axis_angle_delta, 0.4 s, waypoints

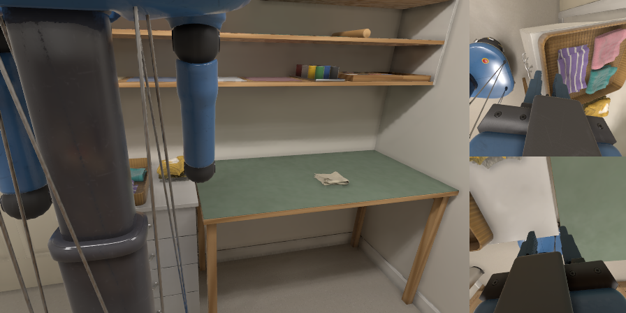R 488 -206 127, 10 9 -99, 1 -100 -9, 43. L 394 286 176, 34 0 -94, 91 -26 33, 23. Base. Camera -614 -178 620, 92 -18 -36, -19 -98 2

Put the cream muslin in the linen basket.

right position: 0.0 0.0 0.0
left position: 0.0 0.0 0.0
base: -2.4 -9.0 0.2
